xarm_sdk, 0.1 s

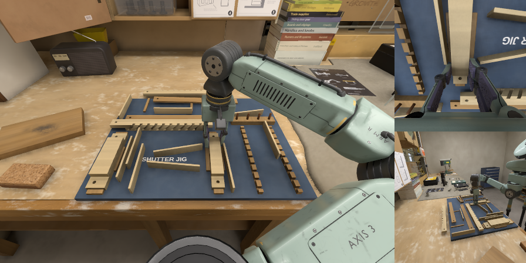R 603 -54 46, 0 0 -100, 0 100 0, 33. Base. Head 0 44. Camera 238 0 432, 72 0 -69, 0 -100 0
arm.set_servo_cartesian([603.1, -53.9, 46.0, -179.8, 0.3, -179.9])
arm.set_gripper_position(236)
base.move(0.0, 0.0, 0.0)
head.move(0.1, 44.0)

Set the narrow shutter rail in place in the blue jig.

arm.set_servo_cartesian([603.4, -53.7, 45.0, -179.8, 0.3, -179.9])
arm.set_gripper_position(308)
head.move(0.1, 43.9)
